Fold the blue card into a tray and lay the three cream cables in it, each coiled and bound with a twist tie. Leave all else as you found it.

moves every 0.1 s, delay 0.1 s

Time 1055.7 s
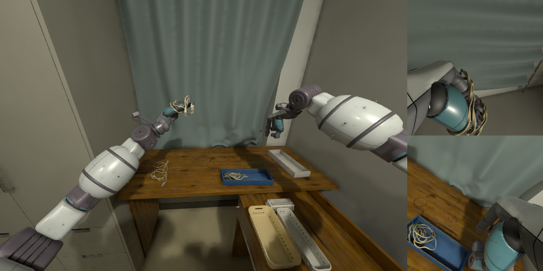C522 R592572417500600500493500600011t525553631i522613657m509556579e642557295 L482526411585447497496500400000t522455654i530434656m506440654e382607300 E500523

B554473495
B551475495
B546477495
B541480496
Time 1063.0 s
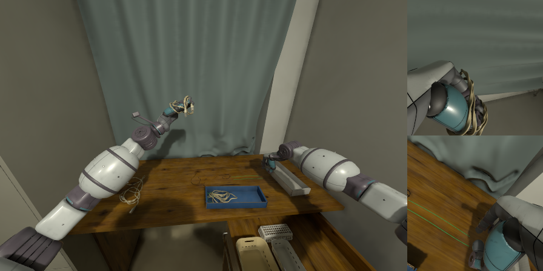C522 R605642434500600500492500600009t525554631i522610657m509556579e635582297 L482526411585447497496500400000t522455654i530434656m506440654e382607300 E500523

R504521505
R502508501
hold
hold
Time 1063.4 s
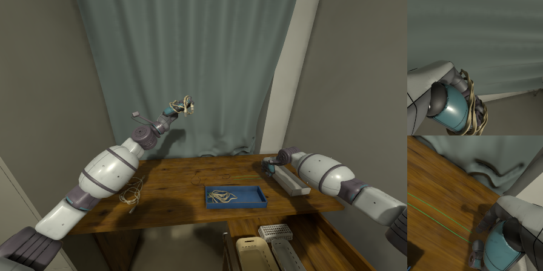C522 R607649436500600500491500600009t525554631i522610657m509556579e632586298 L482525411585447497496500400000t522455654i530434656m506440654e382607300 E500523

R500500500
hold
R500500501
hold
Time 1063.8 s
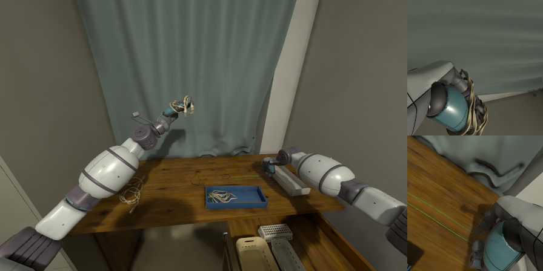C522 R607649436500600500491500600009t525554631i522610657m509556579e632586298 L482526411585447497496500400000t522455654i530434656m506440654e382607300 E500523

hold
R500499500
hold
hold
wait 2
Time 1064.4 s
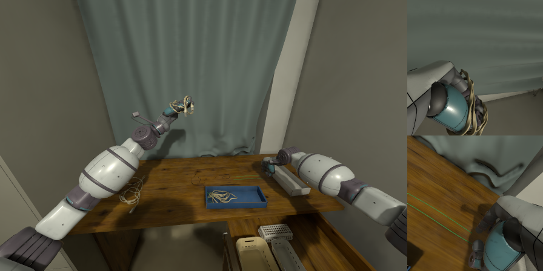C522 R607649436500600500491500600009t525554631i522610657m509556579e632586298 L482526411585447497496500400000t522455654i530434656m506440654e382607300 E500523

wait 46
Rt500490511i500504500m500499503
Rt498461524i500512498m500500507
Rt495443522i500518496m500497510
Rt497447510i500515496m500500509
Rt499465498m500500507
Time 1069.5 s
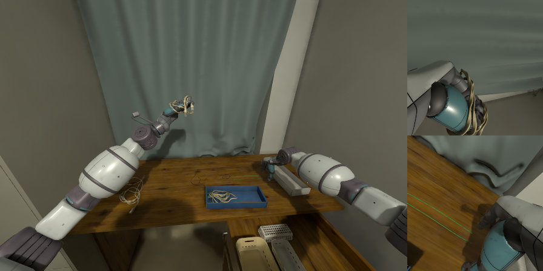C522 R607649436500600500491500600058t522511656i522624655m509554587e632586298 L482526411585447497496500400000t522455654i530434656m506440654e382607300 E500523

Rm500500505
Rt500492498
Rm500500501
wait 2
R499501501t500508502i500498501
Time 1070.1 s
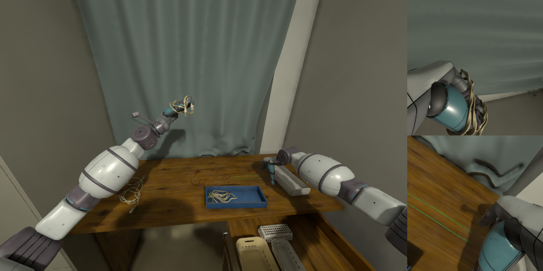C522 R607649436500600500491500600086t521486652i522629653m509554593e632586298 L482526411585447497496500400000t522455654i530434656m506440654e382607300 E500523

R498501502t500510502i500495502
R497501502t500509501i500496501
R497501502500501500500t500506500i500496501
R497502502t500504500i500496500
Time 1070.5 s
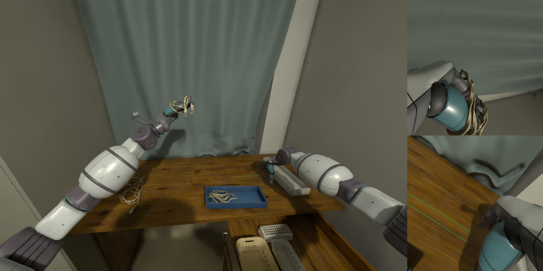C522 R606649437500600500491500600073t522495653i522623655m509555593e631586299 L482526411585447497496500400000t522455654i530434656m506440654e382607300 E500523

R497502502t500505500i500498499
R497501502t500505500i500500499
R497501502t500505500i499503498
R498501502t500505500i499505498
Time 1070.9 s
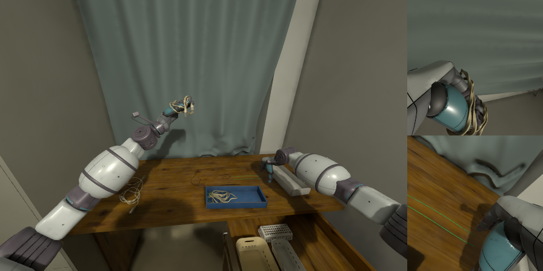C522 R605650438500600500492500600063t522501653i522614657m509555593e630586300 L482526411585447497496500400000t522455654i530434656m506440654e382607300 E500523

R498502502t499505500i499505498
R498501502t500505500i500510498
R497501502t500505500
R497501502500501500500t500504500
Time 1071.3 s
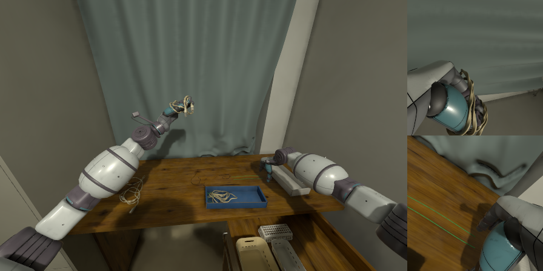C522 R604651438500600500492500600059t521507653i521617656m509555593e629587301 L482526411585447497496500400000t522455654i530434656m506440654e382607300 E500523

R497502502t500504500
R498502502t500504499
R497501502t500504497
R497501502t500504495
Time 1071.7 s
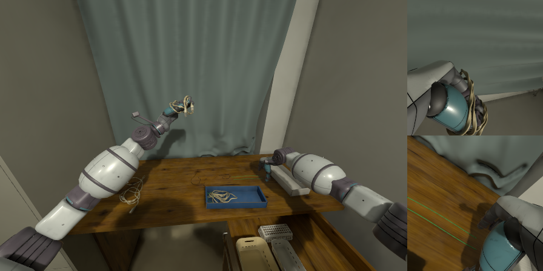C522 R603651439500600500493500600056t522512653i522622655m509555593e628587302 L482526411585447497496500400000t522455654i530434656m506440654e382607300 E500523

R497501502t501504493
R498502502
R498501502t500501497
R498501502t501503494
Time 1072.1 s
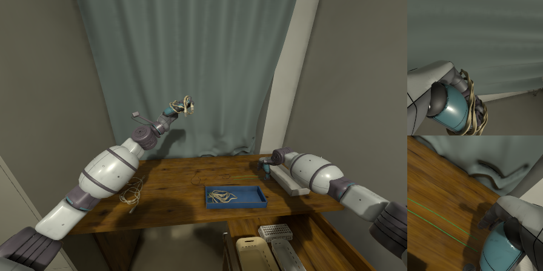C522 R602652440500600500493500600051t522517646i522622655m509555593e627587303 L482526411585447497496500400000t522455654i530434656m506440654e382607300 E500523

R497501502500501500500t502506490
R497502502t502506489
R497502502t501508492
R497501502t500508496
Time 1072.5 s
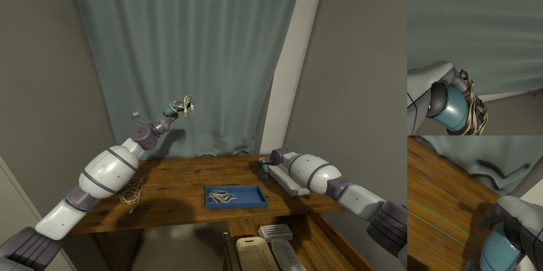C522 R601652441500600500494500600046t524522637i522622655m509555593e625587303 L482525411585447497496500400000t522455654i530434656m506440654e382607300 E500523

R497501502t500505499
R498501502t500504500
R498502502t500504500
R498501502t500505500
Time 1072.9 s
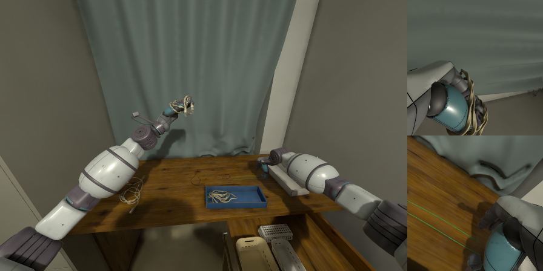C522 R600653442500600500494500600038t524530633i522622655m509555593e624588304 L482526411585447497496500400000t522455654i530434656m506440654e382607300 E500523

R497501501t500505500
R497501502t500504500
R497502502500501500500t500504500
R498502502
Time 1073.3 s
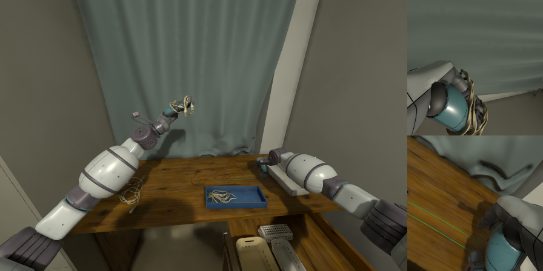C522 R598653443500600500494500600033t524535633i522622655m509555593e623588305 L482525411585447497496500400000t522455654i530434656m506440654e382607300 E500523

R498501502
R497501502t500502500
R497501502t500502500
R497502502t500502500
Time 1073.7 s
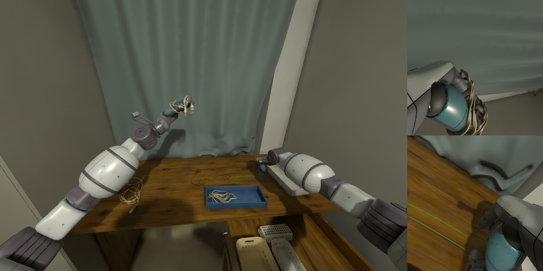C522 R597654444500600500495500600030t524538633i522622655m509555593e622588306 L482525411585447497496500400000t522455654i530434656m506440654e382607300 E500523

R497501502t500504500
R497501502t500505500
R498501502t500506500
R498502502500501500500t500506500e498497503
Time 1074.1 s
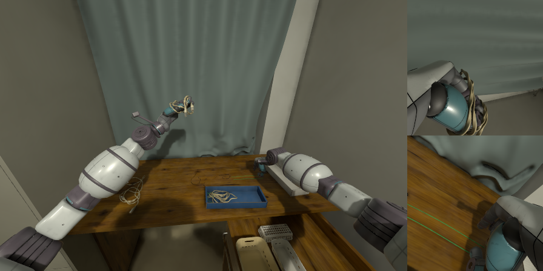C522 R596655444500600500495500600025t524542634i522622655m509555593e621589307 L482525411585447497496500400000t522455654i530434656m506440654e382607300 E500523

R498501502t500507499
R497501502t500506500
R497501502t500502499i500498500
Rt500501500i500501499
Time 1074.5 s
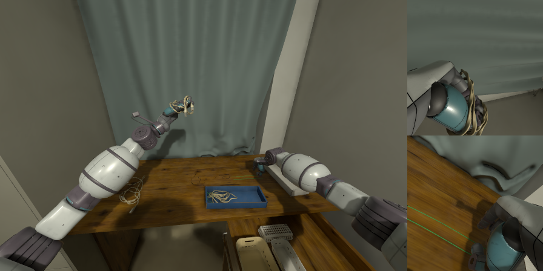C522 R595655445500600500496500600018t524550633i522622655m509555593e620588308 L482526411585447497496500400000t522455654i530434656m506440654e382607300 E500523

Rt500502500i500498499
Rt500501500i500502498
Rt500499500i500502498
hold
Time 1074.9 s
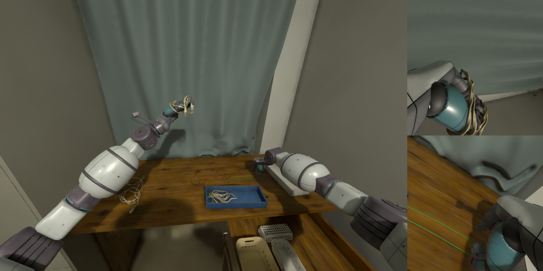C522 R595655445500600500496500600013t524551633i522615657m509555593e619588308 L482526411585447497496500400000t522455654i530434656m506440654e382607300 E500523

Rt500488501
Rt500476500i500499499
R500500499t500482500i500495500
Rt500493499i500494500
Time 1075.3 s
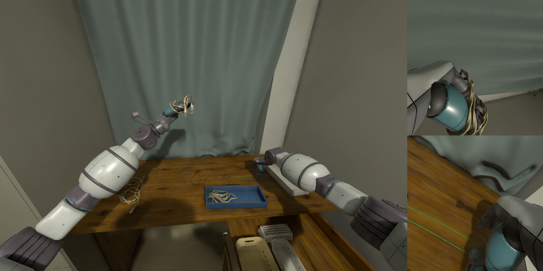C522 R595655445500600500496500600030t524535634i522617655m509555593e619588308 L482526411585447497496500400000t522455654i530434656m506440654e382607300 E500523

Rt500495500i499494500
Ri500495500
Ri500495500
Ri500495500
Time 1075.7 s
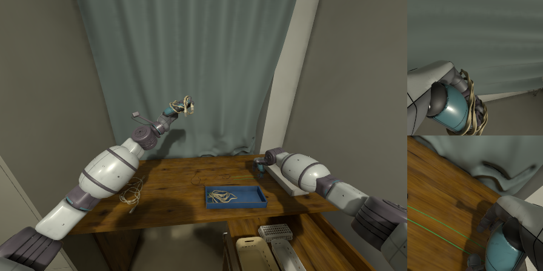C522 R595655445500600500496500600034t524529633i521610655m509555593e619588308 L482526411585447497496500400000t522455654i530434656m506440654e382607300 E500523

Ri500495499
Ri500495497
Rt499495503i500494493
Rt500495503i501495492
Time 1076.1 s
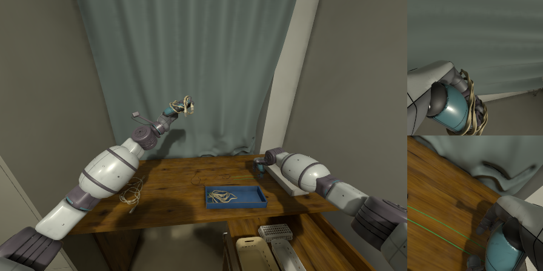C522 R595655445500600500496500600031t524527633i522603653m509555593e619588308 L482526411585447497496500400000t522455654i530434656m506440654e382607300 E500523

Ri501496492
Rt500498501i501496492
Rt500499501i502496492
Ri502496492
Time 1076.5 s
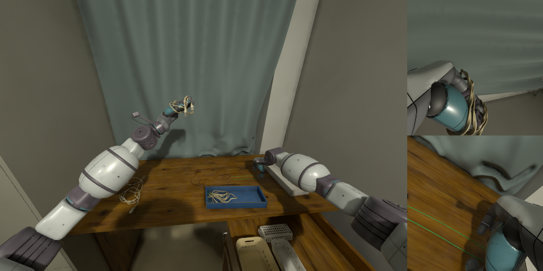C522 R595655445500600500496500600033t524522636i523596642m509555593e619588308 L482526411585447497496500400000t522455654i530434656m506440654e382607300 E500523

Ri501496495
Ri501496497
Ri500496499
Ri501495500
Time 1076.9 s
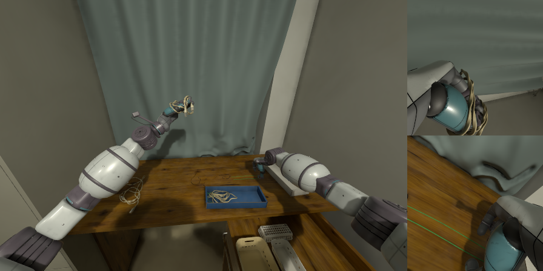C522 R595655445500600500496500600031t524522637i525591635m509555593e619588308 L482526411585447497496500400000t522455654i530434656m506440654e382607300 E500523

Ri501495500
Ri501495500
Ri500495500
Ri500495500
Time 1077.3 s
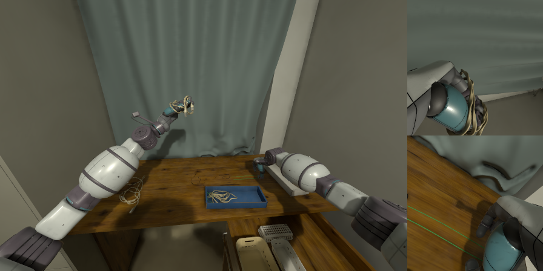C522 R595655445500600500496500600028t524521637i526585635m509555593e619588308 L482526411585447497496500400000t522455654i530434656m506440654e382607300 E500523

Ri500495500
Ri501495500
Ri501495500
Ri501495500
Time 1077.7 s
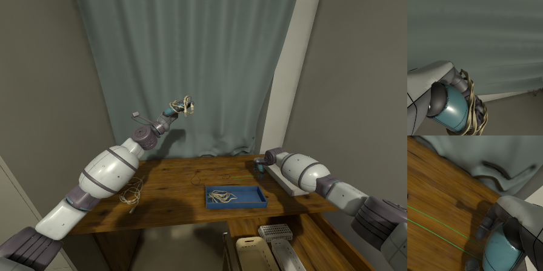C522 R595655445500600500496500600025t524522637i526578635m509555593e619588308 L482526411585447497496500400000t522455654i530434656m506440654e382607300 E500523

Rt500506496i498511500
Rt500502496i497516500
Rt498498502i497518505
Rt498492510i497514511
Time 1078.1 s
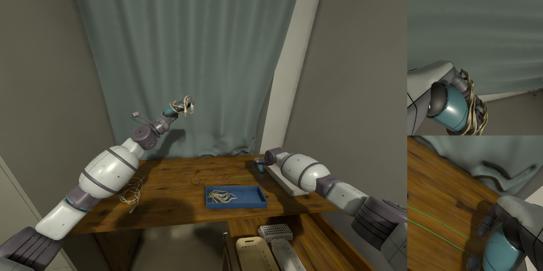C522 R595655445500600500496500600026t524525634i525589635m509555593e619588308 L482526411585447497496500400000t522455654i530434656m506440654e382607300 E500523

Rt497490515i497510514
Rt499492514i498506513
Rt501491509i499509508
Rt501488504i500510504
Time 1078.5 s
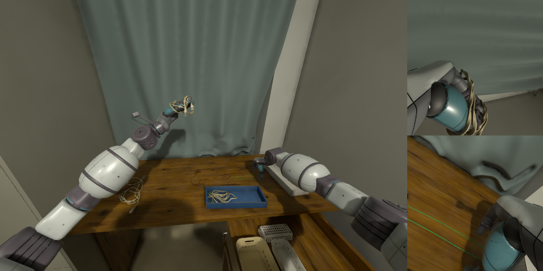C522 R595655445500600500496500600045t521513650i521602652m509555593e619588308 L482526411585447497496500400000t522455654i530434656m506440654e382607300 E500523

Rt502488502i500513502
Rt501489501i500510501
Rt501493500i500506500
Rt498497500
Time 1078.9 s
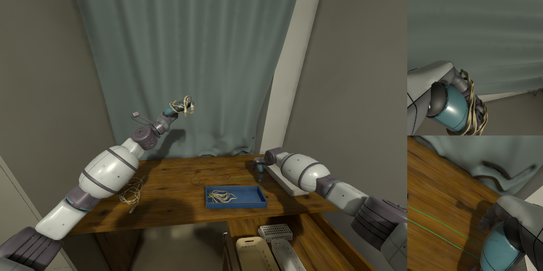C522 R595655445500600500496500600066t523500654i521617655m509555593e619588308 L482526411585447497496500400000t522455654i530434656m506440654e382607300 E500523

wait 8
Rt500501500i500497500
Rt500504500i500494500
Rt500508500i500491500
Rt500510500i500490500
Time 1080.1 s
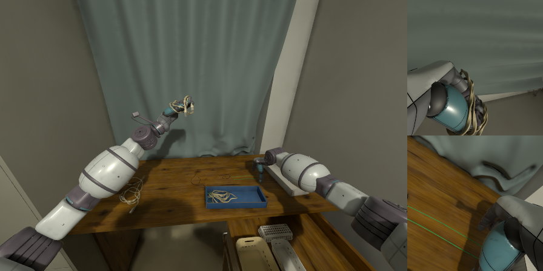C522 R595655445500600500496500600065t522499654i521615655m509555593e619588308 L482526411585447497496500400000t522455654i530434656m506440654e382607300 E500523

Rt500510499i500489495
Rt500509496i501489489
Rt501509490i503490484
Rt502510484i503491485
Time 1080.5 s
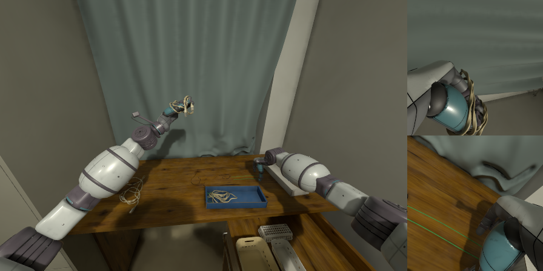C522 R595655445500600500496500600045t522512653i522600650m509555593e619588308 L482526411585447497496500400000t522455654i530434656m506440654e382607300 E500523

Rt502509484i502491491
Rt501507489i501491497
Rt500508495i500497500
Rt500509498i500496500
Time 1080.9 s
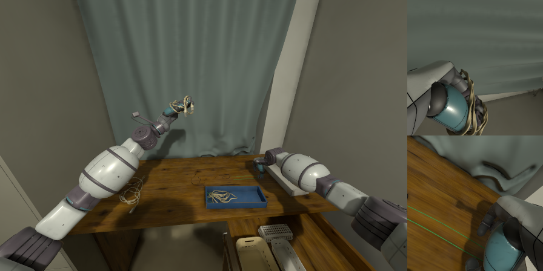C522 R595655445500600500496500600028t524523635i525588635m509555593e619588308 L482526411585447497496500400000t522455654i530434656m506440654e382607300 E500523

Rt500500501i500497499
Rt500495501i500499499
Rt500497500i500499500
Rt500503499
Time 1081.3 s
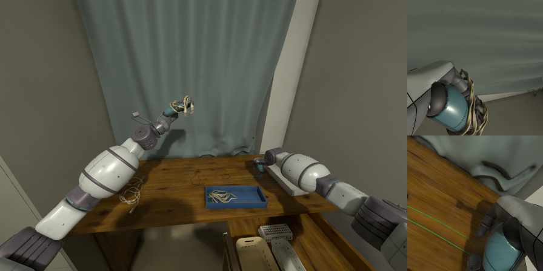C522 R595655445500600500496500600021t524529634i525584635m509555593e619588308 L482526411585447497496500400000t522455654i530434656m506440654e382607300 E500523

Rt500506499
Rt500506499
Rt501504498i501495498m500500499
Rt500499500i500499500m500500501
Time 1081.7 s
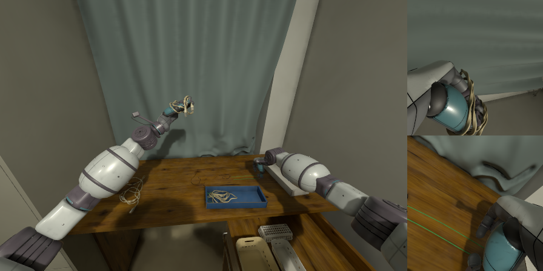C522 R595655445500600500496500600019t524531633i525584635m509555593e619588308 L482526411585447497496500400000t522455654i530434656m506440654e382607300 E500523

Rt500501500
Rm500500501
Ri500501500
Ri500501500
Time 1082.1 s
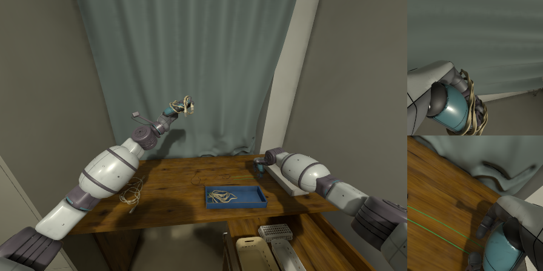C522 R595655445500600500496500600017t524532633i526583635m509555593e619588308 L482526411585447497496500400000t522455654i530434656m506440654e382607300 E500523

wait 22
R500502500t500502500i500498500
R500504500t500505500i501495500
R500505500
R500505500i501495500
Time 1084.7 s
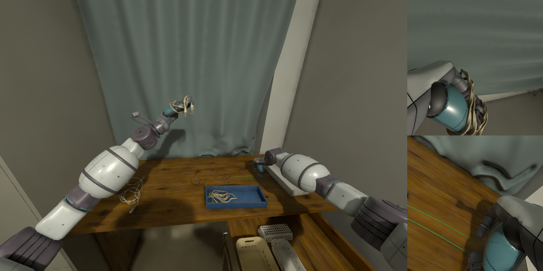C522 R595656445500600500496500600013t524535633i526582635m509555593e619588308 L482526411585447497496500400000t522455654i530434656m506440654e382607300 E500523

R500505500i500495500
R500505500i500495500
R500504500t500501500i500495500
R500504500t500502500i501495500
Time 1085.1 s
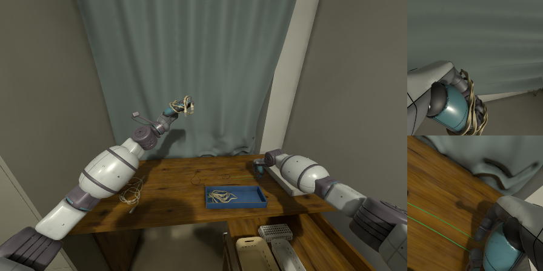C522 R595658445500600500496500600007t524538633i526576635m509555593e619589308 L482526411585447497496500400000t522455654i530434656m506440654e382607300 E500523

R500505500t500504500i501495500
R500505500t500504500i501495500
R500506499t500504500i500495500
R500506500t500504500i500495500
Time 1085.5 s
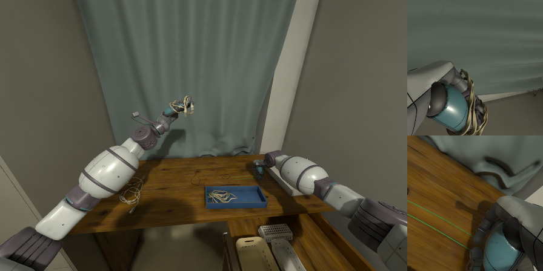C522 R595660445500600500496500600000t524541633i528570635m509555593e618590308 L482526411585447497496500400000t522455654i530434656m506440654e382607300 E500523

R500508500t500504500i500497500
R500509500t500504500
R500511500t500504500
R500511500t500504500
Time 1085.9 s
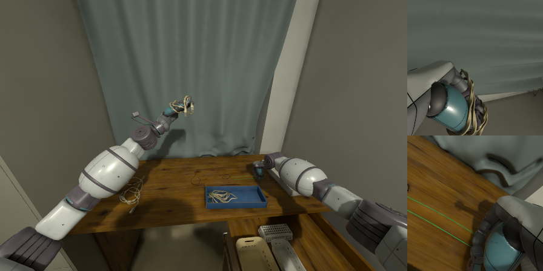C522 R595663445500600500496500600000t524545633i528565635m509555593e617592308 L482526411585447497496500400000t522455654i530434656m506440654e382607300 E500523

R500512500t500505500
R500512500t500501499i500498499m500500499
R500508500t500501499i500497499m500500496
Rt501503498i501495499
